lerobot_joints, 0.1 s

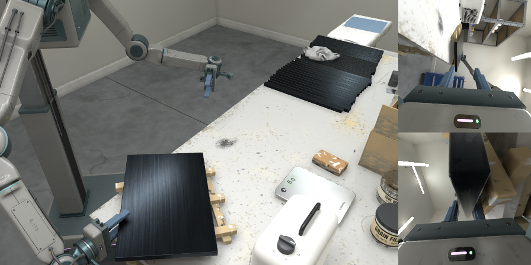R joints -25 51 47 -15 90 -44, 285 -617 70, 69 72 -5, -4 -3 -100, 32. L joints 31 -5 46 80 -101 -11, 593 -19 128, -27 -96 -5, 3 -6 100, 47. Torso joints 877. Camera 442 -1242 854, 7 79 -61, 99 -10 -1
{"right_j1.pos": -25.1, "right_j2.pos": 51.5, "right_j3.pos": 47.2, "right_j4.pos": -14.8, "right_j5.pos": 90.5, "right_j6.pos": -43.8, "right_grip.pos": 29, "left_j1.pos": 31.5, "left_j2.pos": -4.8, "left_j3.pos": 45.9, "left_j4.pos": 80.2, "left_j5.pos": -101.3, "left_j6.pos": -10.9, "left_grip.pos": 43, "t1.pos": 876.6}

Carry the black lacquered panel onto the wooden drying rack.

{"right_j1.pos": -24.8, "right_j2.pos": 51.3, "right_j3.pos": 46.5, "right_j4.pos": -15.0, "right_j5.pos": 91.5, "right_j6.pos": -44.1, "right_grip.pos": 54, "left_j1.pos": 31.4, "left_j2.pos": -4.8, "left_j3.pos": 45.9, "left_j4.pos": 80.2, "left_j5.pos": -101.3, "left_j6.pos": -10.9, "left_grip.pos": 43, "t1.pos": 876.8}
